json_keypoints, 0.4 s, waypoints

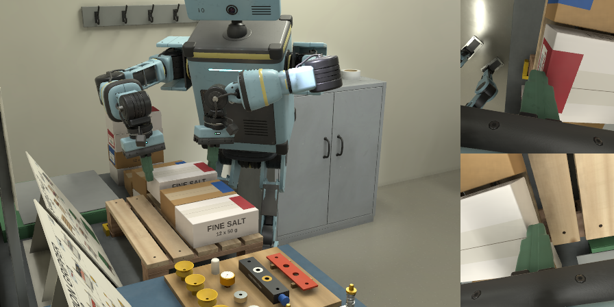R 604 -125 938, -5 11 -99, 62 -78 -12, 0. L 478 20 937, 8 -8 -99, 63 -77 11, 0. Base. Camera 1860 461 1453, -92 -25 -31, -26 96 -1
{"right": {"points": [610.7, -138.4, 1056.7, 598.2, -117.6, 938.8, 610.6, -133.1, 936.4]}, "left": {"points": [469.3, 29.3, 1056.3, 484.6, 12.5, 938.1, 472.1, 27.9, 935.9]}, "base": [0.0, 0.0, 0.000]}

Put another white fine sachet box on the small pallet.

{"right": {"points": [612.0, -129.3, 1038.7, 597.3, -105.9, 921.5, 609.8, -121.3, 918.6]}, "left": {"points": [474.5, 30.4, 1040.7, 492.7, 10.5, 923.3, 480.0, 26.1, 920.5]}, "base": [0.1, 0.1, 0.000]}
